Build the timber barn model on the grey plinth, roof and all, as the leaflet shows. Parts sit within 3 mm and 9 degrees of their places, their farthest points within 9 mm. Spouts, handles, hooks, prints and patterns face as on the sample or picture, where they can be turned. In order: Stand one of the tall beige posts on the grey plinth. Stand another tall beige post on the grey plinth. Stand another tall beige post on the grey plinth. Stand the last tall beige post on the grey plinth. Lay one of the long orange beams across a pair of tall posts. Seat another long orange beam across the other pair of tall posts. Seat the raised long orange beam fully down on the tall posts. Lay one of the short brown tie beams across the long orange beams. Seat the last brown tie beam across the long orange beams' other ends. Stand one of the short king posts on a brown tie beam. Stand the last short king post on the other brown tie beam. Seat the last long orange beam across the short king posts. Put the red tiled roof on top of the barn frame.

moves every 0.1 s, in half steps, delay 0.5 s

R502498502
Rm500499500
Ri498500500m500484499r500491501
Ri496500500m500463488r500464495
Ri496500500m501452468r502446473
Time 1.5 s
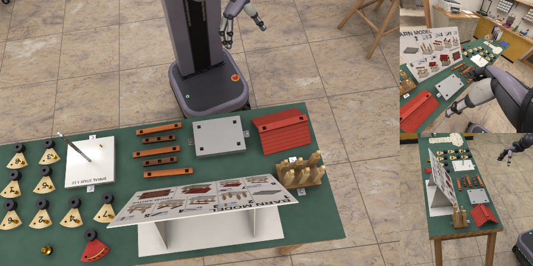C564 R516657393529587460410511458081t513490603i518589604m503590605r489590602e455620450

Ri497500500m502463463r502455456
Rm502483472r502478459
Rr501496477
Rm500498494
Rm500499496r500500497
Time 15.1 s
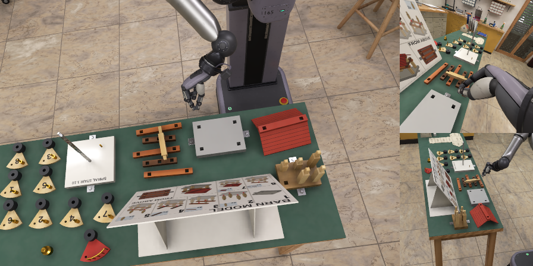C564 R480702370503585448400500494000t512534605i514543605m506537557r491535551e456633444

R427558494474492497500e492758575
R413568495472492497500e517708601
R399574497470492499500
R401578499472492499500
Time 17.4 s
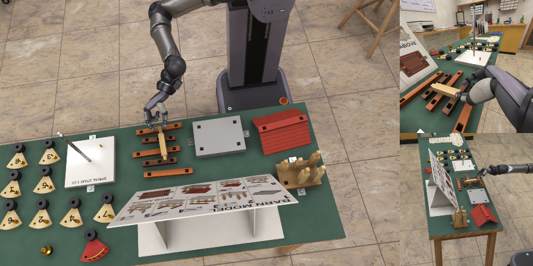C564 R447727366517562423402500478011t512523604i513556605m506537562r491534555e445713477

R502520502
R502530504
R500530502
R500530502
R500524500
R502516500
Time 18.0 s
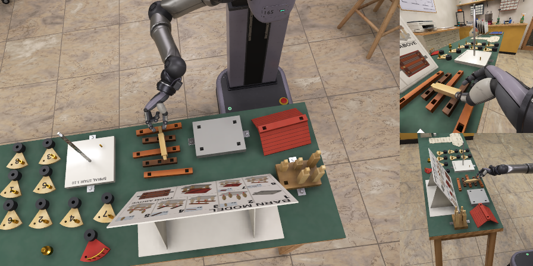C564 R447728366517562423402500478011t512523604i513556605m506537562r491534555e445713477

hold
hold
Rt500504500i500497500
Rt500505500i500496500
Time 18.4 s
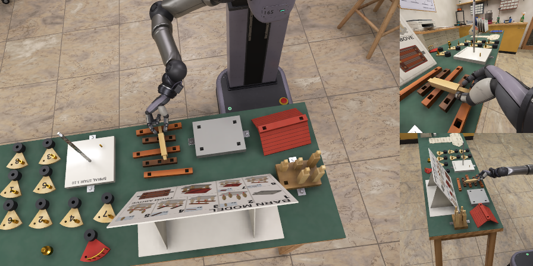C564 R447733366517562423402500478011t512523604i513556605m506537562r491534555e446714478

hold
Rt500505500i500496500
Rt500504500i500496500
Rt500504500i500496500
Rt500504500i500495500
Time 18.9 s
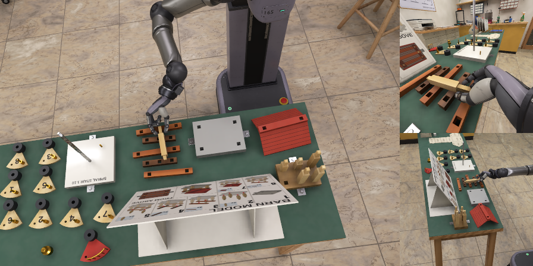C564 R447734366517562423402500479009t512524604i513555605m506537562r491534555e446715478

Rt500502499i500497499
Rt501507497i501493497m500500498r500500498
Rt501508497i502492497m500500497
Rt501509497i501492497r500500497
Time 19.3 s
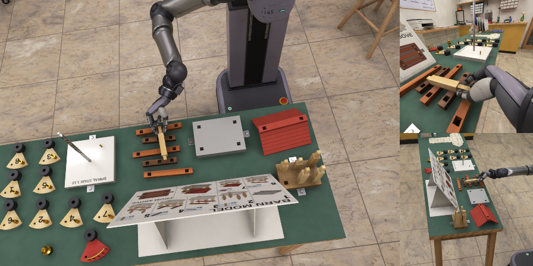C564 R447734366517562423402500479002t512529604i513551605m506537562r491534555e446715478

Rm500500497
Rm500500497r500500498
Rr500500498
hold
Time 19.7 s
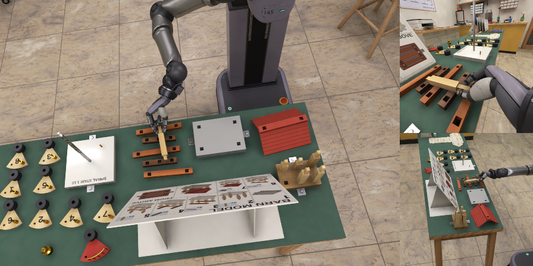C564 R447734366517562423402500479000t513530604i513549605m506537561r491534554e446715478

Rm500500497r500500498
hold
R502492500r500501498
R502478500m500500498r500501498
R502458500e494492497
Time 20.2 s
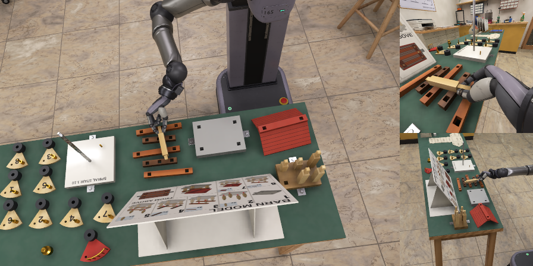C564 R447734366517562423402500478000t513530604i513549605m506537557r491534550e446715478

R504438500500498502500e491486493
R508430501505494510500m500501499r500501499e485476488
R516436500512486519500e478464484
R524448501519480526500
R530458499522474532500
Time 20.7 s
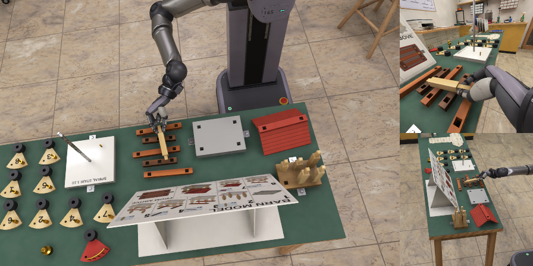C564 R447732366517562423402500478000t512530604i513549605m506537554r491535548e445714477

R532466501524472534500
R532470501524472536500
R532472501524472534500
R532474499524474534500
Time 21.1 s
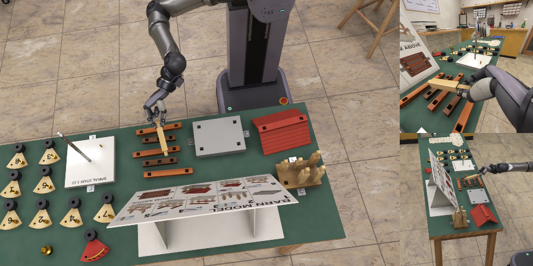C564 R449721366516567427404493473000t512530604i513549605m506538553r491536547e442709475

R532476499524472534500
R532476501524472536500
R532476501522472536500
R532476501522472536500
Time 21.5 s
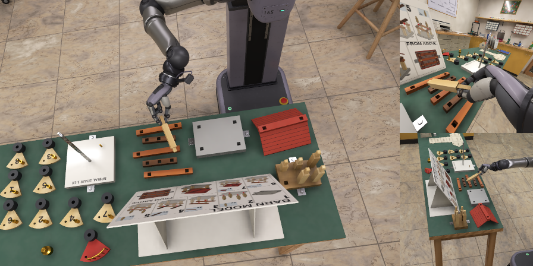C564 R453717366513577438411482458000t512530604i513549605m506538553r491536547e439703473

R532476501524474534500
R532476501524474534500
R534476500524472534500
R534478500524472534500
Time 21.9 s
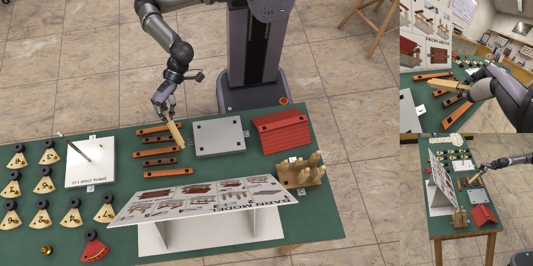C564 R458714367506587451423472442000t512530604i513549605m506538553r491536547e437696468

R534478500524472536500
R534478500524472536500
R534478500524472536500
R534478500524472534500
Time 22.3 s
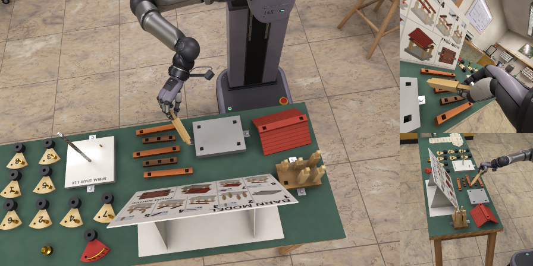C564 R463710367494593464441467426000t512530604i513549605m506538553r491536547e435688462

R532476502524474534500
R532476502524474534500
R534478502522474534500
R534480500524472534500
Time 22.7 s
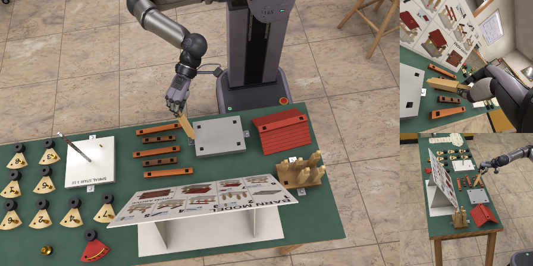C564 R468707368480595475461468414000t512530604i513549605m506538553r491536547e436681456

R534482502524472534500
R534484502524472536500
R532492502522474534500
R532502502522474534500
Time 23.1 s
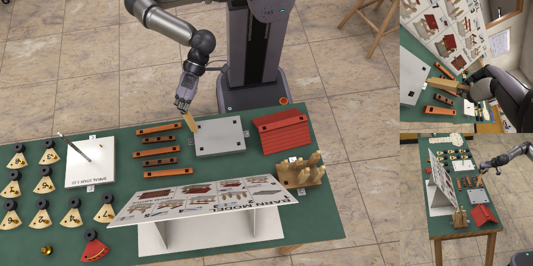C564 R472703368467593482478474406000t512530604i513549605m506538553r491536547e436676451

R526518501519478528500
R520532502514484519500
R512534501
R506524501502496504500
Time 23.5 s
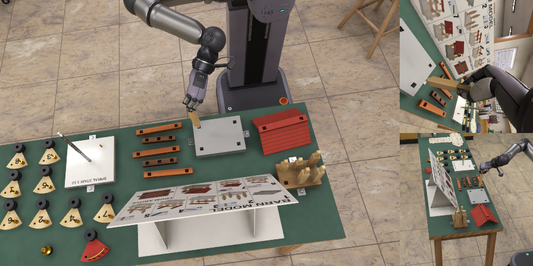C564 R477700369451587488497484401000t512530604i513549605m506538553r491536547e439669445

hold
hold
hold
hold
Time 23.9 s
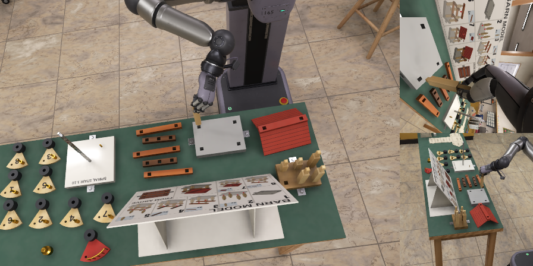C564 R480704369440580490511495401000t512530604i513549605m506538553r491536547e442663440

R500502502
R498506502500498502500
R498510502
R498512502
R500512500
R502512500
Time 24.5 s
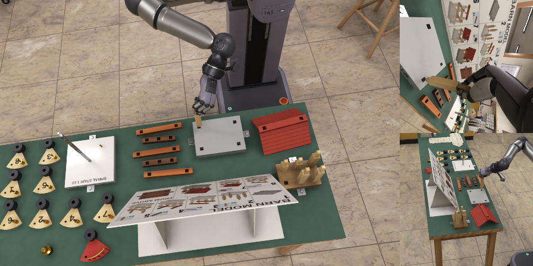C564 R480706369440579489511495401000t512530604i513549605m506538553r491536547e442664439

R502512500
R502512502
R502512502
R502514502
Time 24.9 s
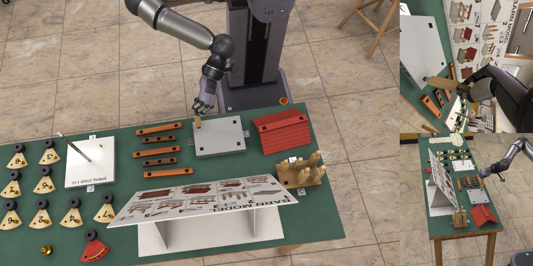C564 R480707369439579489512496401000t512530604i513549605m506538553r491536547e442664440

R500516500
R500516500t503508498r500501499
R500516500502500500500
R500518502
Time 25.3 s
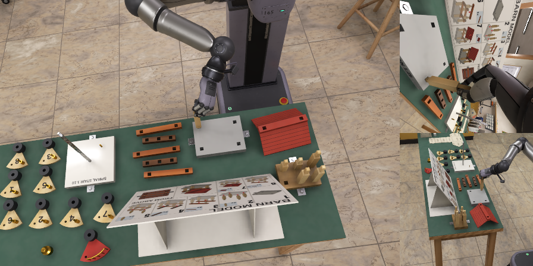C564 R480709369439579489512495401000t512531604i513549605m506538553r491536547e442665439

R500498500
hold
R500494500500500500500
hold
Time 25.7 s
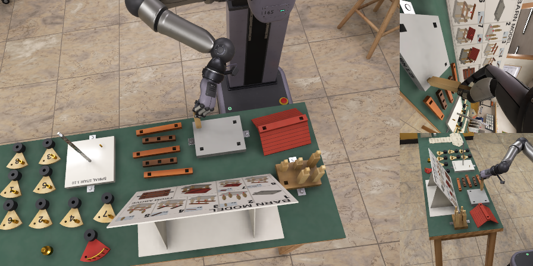C564 R480711369439579488512495401000t511531604i513549605m506538553r491536547e442665439

hold
hold
Rt502507498i501493498r500500501
R504502502500502500500t502508498
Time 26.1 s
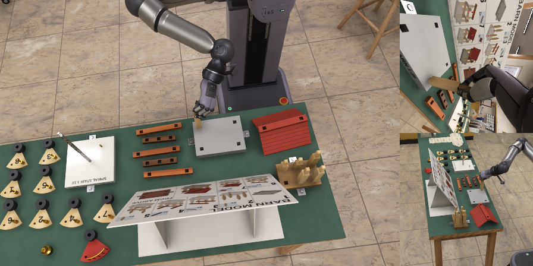C564 R480711369439579489512496401000t512531604i513549605m506538553r491537546e442665439

R504508502500504502500i501492498
R504512502
R504514502
R502518500t503508497
R500522500
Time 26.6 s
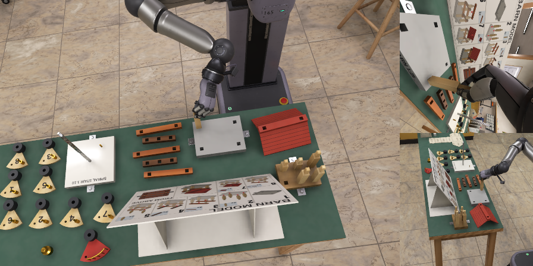C564 R480711369439579489512495401000t513530604i513549605m506538553r491537547e442665439

R498524500
R498524500
R500526502
R500530502
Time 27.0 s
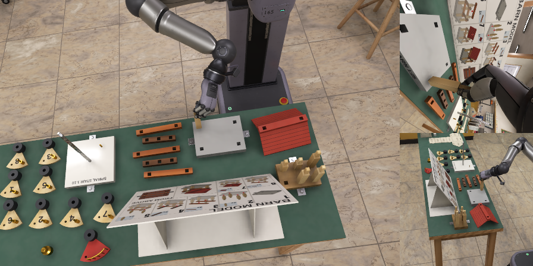C564 R480712369438578489511495401000t512531604i513549606m506538553r491537547e442664438

R500534500t503507498i502491497
R498538500
R498542500
R501502494502500500500
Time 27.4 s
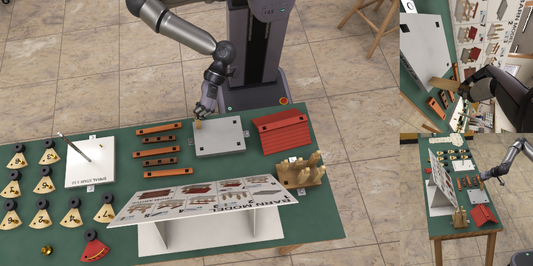C564 R480713369438578489511494401000t511531604i513549606m506538553r491537547e443664437

hold
hold
hold
hold
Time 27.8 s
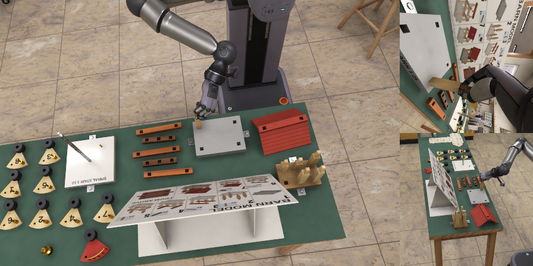C564 R481713369438577487511492401000t510532604i513549605m506538553r491537547e443664437

hold
R502504500
R502502500
hold
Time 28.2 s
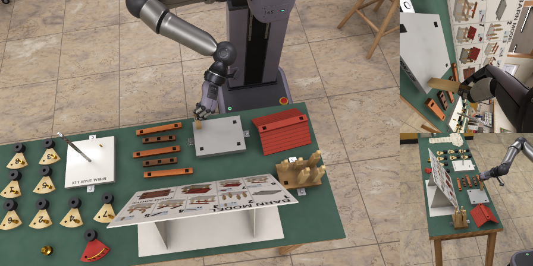C564 R480713368438578488510493401000t511531604i514549605m506538553r491537547e443664437

hold
R500502504
R501502506
hold
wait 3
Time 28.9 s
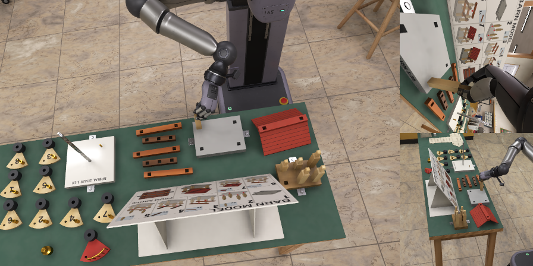C564 R480713368438578488510493401000t511531604i514549605m506538553r491537547e443664437

R500504502t500504499i500496499
Rt499500500i500499500
Rt500498500i500501500
Rt501497500i500503500
Rt501496500i500504500
Rt501491500i500509499m500500502r500499502
Rt501489500i499510499m500499505r500498505
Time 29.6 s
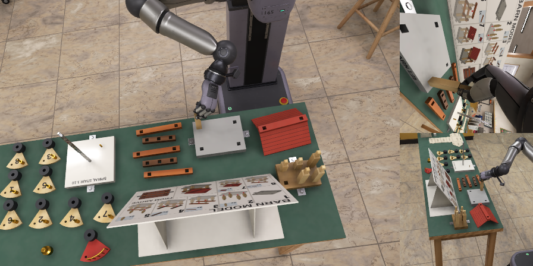C564 R480713369438578488511493401000t511531604i513550606m506538553r491537547e443664438

Rt501493500i499508499r500498506
Ri500502500m499500505r500499505
Ri500499501m499500505r500499504
R502488500
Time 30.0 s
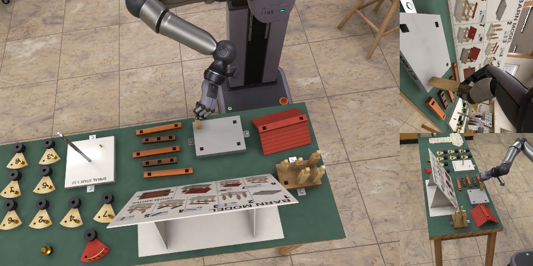C564 R480713369438578488511493401007t511526604i513554606m506538553r491536548e442664438

R502472500m500500502
R512448497500500496500t501502500i500498499m500500502
R525428491501500490500t501507499i501493498m500499500r500500499
R548422481502500482500t500501501i499499500m500500501r500500501
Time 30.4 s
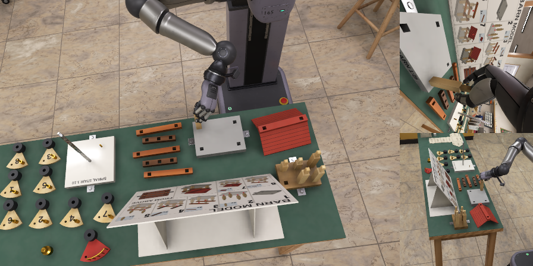C564 R480713369438578488511493401017t512519604i513560605m505537559r491534554e442665438

R573432470505500471500t500501500i500497500r500501500
R592452460506500461500t500504499i500494499m500500498r500500498
R606472454505500455500t500498500i500501500m500500501r501500500
R610484454505500453500m500500501r500500501e548472446
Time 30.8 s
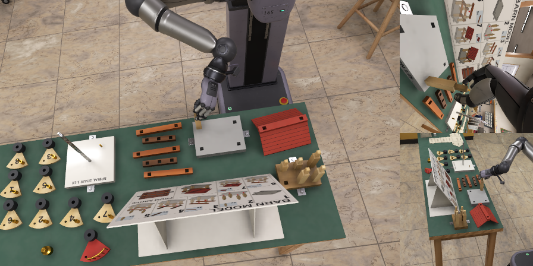C564 R481709369439578488510493401015t513520604i513559605m505537562r491534555e442664438

R612490454505500453500
R612492454507498453500
R611492452507498453500
R611494452505500453500
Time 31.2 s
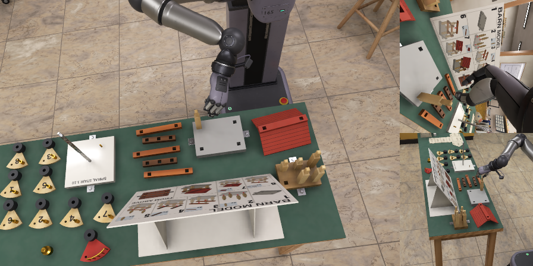C564 R493699364453588490509494401009t513524604i513554604m505537561r491534554e447656434

R611494452505500453500
R612494454505500451500
R610494454505500451500
R610494454505500451500
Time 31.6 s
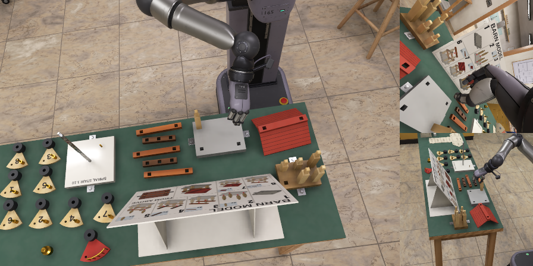C564 R514697355480598494508496400014t513520604i513558605m505537563r491534556e457651423

R610494454505500453500
R612496454507500453500
R611496452507500453500
R604508456505500455500
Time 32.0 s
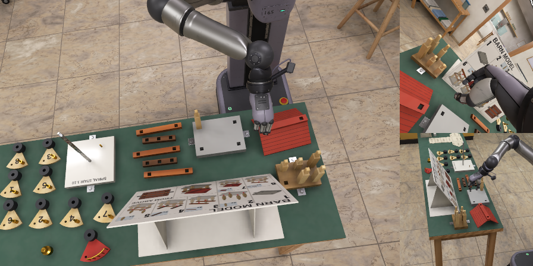C564 R530697348503600497507497400015t513520604i513558605m505537563r491534556e464650417

R590528462504500461500
R567544473503500472500
R540550484500500482500
R519540494e507530489
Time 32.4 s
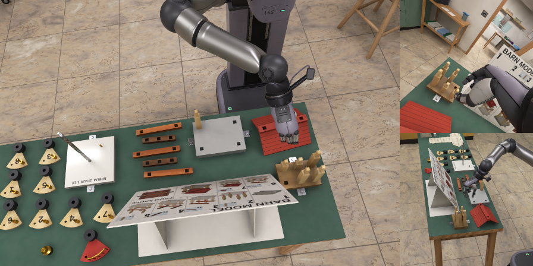C564 R551696339533594502506500400015t513520604i513558605m505537563r491534556e475653409

R508524499
hold
R502502502
hold
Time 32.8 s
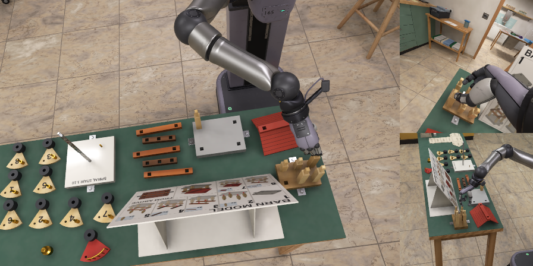C564 R564701334549587504506501400015t513520604i513558605m505537563r491534556e482659403

hold
hold
R500498504
hold
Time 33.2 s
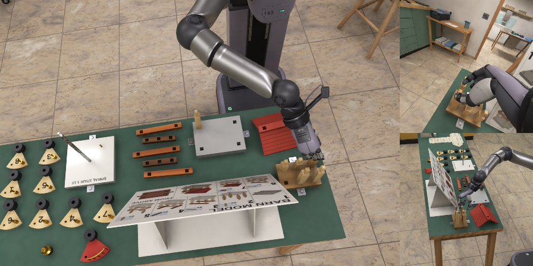C564 R565705333551586503506500400015t513520604i513558605m505537563r491534556e482662403

R498498504
hold
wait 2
R502498502
hold
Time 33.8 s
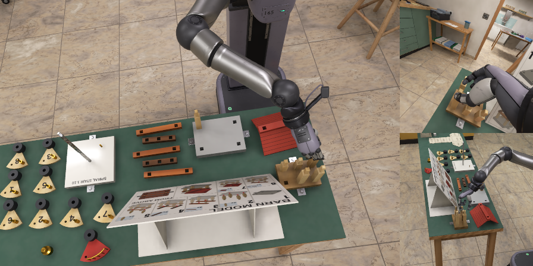C564 R565705334551586503506500400015t513520604i513558605m505537563r491534556e482662403

R502504502
R502514502500498500500
R502526502
R502532502
R502532502
R502528502
R502520502
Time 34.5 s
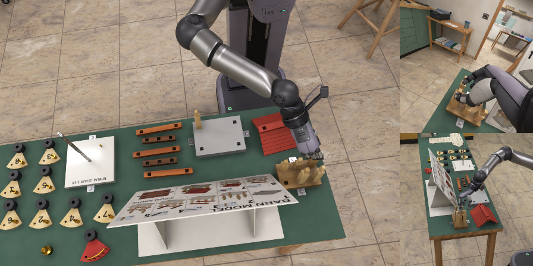C564 R564705334551586503506500400015t513520604i513558605m505537563r491534556e482662403

hold
hold
hold
Rt500505500i500496500
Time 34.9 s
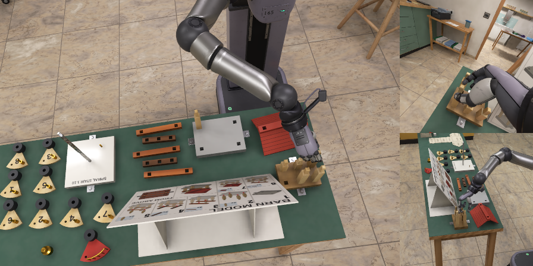C564 R564710334551586504507500400015t513520604i513558605m505537563r491534556e482664402

hold
Ri500496500
Rt500504500i500496500
Rt500503500i500496500
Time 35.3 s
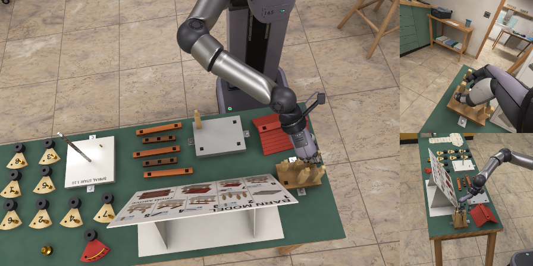C564 R565712334551586504507500400015t513520604i513558605m505537563r491534556e482665402

Rt500503500i500496500
Rt500504500i500495500
Rt500504500i501495500
Rt500504500i501495500
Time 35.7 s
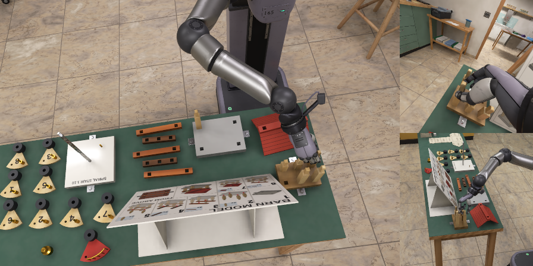C564 R565712334551586504507500400008t513525604i513554605m505537563r491534556e482665402

Rt500502499i500497499
Rt500506498i501494497m500500498r500500498
Rt500508497i501492496m500500497
Ri501493497r500500497
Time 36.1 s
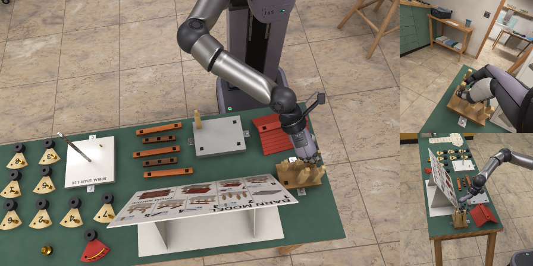C564 R565712334551586504507500400002t513529604i513549606m505537563r491534556e482665402

Rt501509498i501492498m500500497
Rm500500497r500500498
Rt501508498r500500498
hold
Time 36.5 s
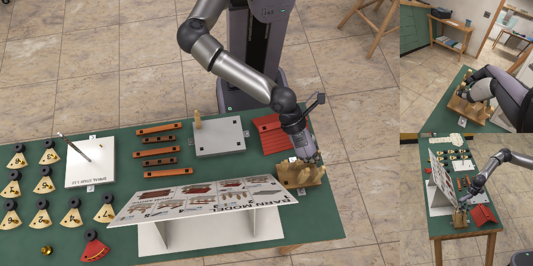C564 R565712334551586504507500400001t513529604i513548605m505537562r491534555e482665402

Rm500500497r500500498
R500496502
R500484502r500500498
R500470502m500500498r500501498
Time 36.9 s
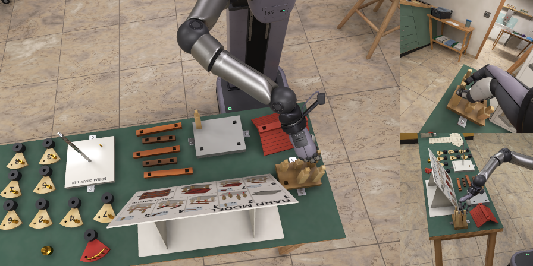C564 R565712334551586504507500400000t513530604i513548605m505537558r491534552e482665402

R502450502
R502434502
R500416502m500501498r500501498
R496406504500504500500
R477406509500514500500
